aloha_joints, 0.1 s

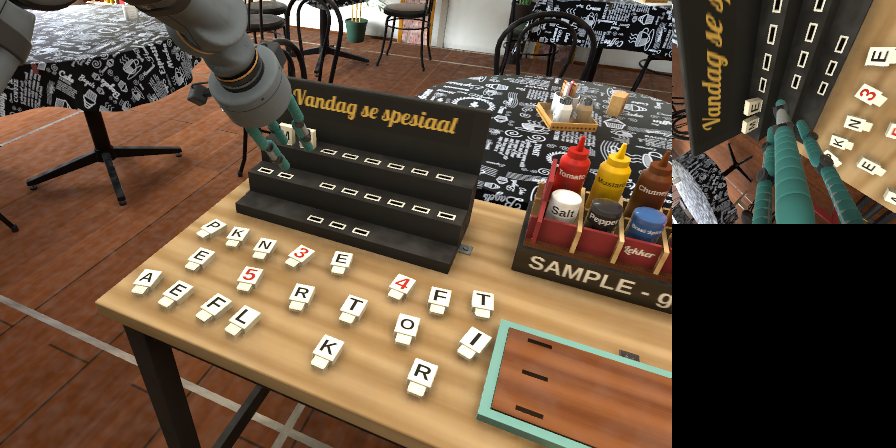R joints -41 37 41 81 -12 26 33, 780 131 145, 58 0 -82, -43 -85 -31, 42. Torso joints 712. Base. Camera 153 -252 511, 74 35 -58, 43 -90 1
[-0.708, 0.644, 0.720, 1.417, -0.201, 0.455, 0.580, 0.33, 0.712, 0.000, 0.000, 0.000]

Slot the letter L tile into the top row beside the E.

[-0.617, 0.566, 0.643, 1.460, -0.201, 0.758, 0.434, 0.33, 0.712, 0.000, 0.000, 0.000]
